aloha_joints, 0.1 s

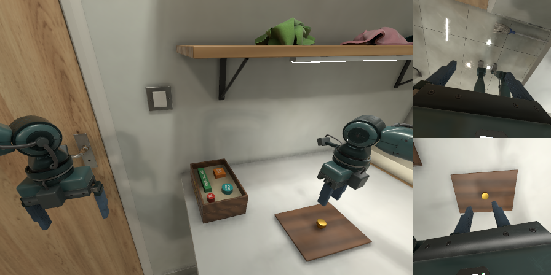R joints 106 86 -104 109 91 -89 14, 384 -439 136, 4 0 -100, 16 -99 0, 44. L joints 122 40 -125 103 -68 73 -128, 457 202 162, -1 0 -100, 0 -100 0, 110. Torso joints 404. Base. Camera 118 -22 510, 86 -21 -46, -24 -97 0
[2.132, 0.706, -2.186, 1.796, -1.189, 1.280, -2.241, 1.00, 1.851, 1.499, -1.817, 1.899, 1.587, -1.558, 0.238, 0.40, 0.404, 0.000, 0.000, 0.000]

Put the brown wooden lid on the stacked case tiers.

[2.132, 0.705, -2.186, 1.794, -1.189, 1.280, -2.242, 1.00, 1.786, 1.509, -1.847, 1.892, 1.551, -1.480, 0.362, 0.40, 0.404, 0.000, 0.000, 0.000]
